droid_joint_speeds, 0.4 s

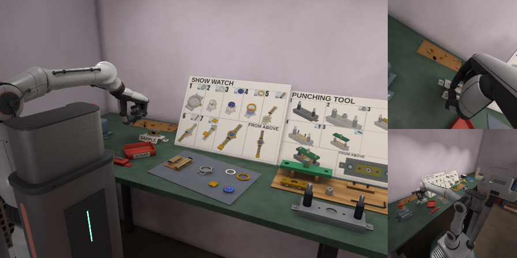R joints 80 -11 107 -24 52 3, 147 -526 88, 0 -7 -100, -2 -100 7, 0, tips 25 56 155, 27 78 156, 9 64 89, -14 60 80, -31 59 72. Torso joints 193. Base. Camera -793 345 539, 54 -77 -35, -82 -57 0

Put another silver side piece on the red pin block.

[0.27, -0.61, 0.48, 0.26, 0.18, -0.56, 1.00, 0.000, 0.000, 0.000, 0.000, 0.000, 0.000, 0.000, 0.000, 0.000, 0.000, 0.000, 0.000, 0.000, 0.000, 0.000, 0.000, 0.000, 0.000, 0.000]
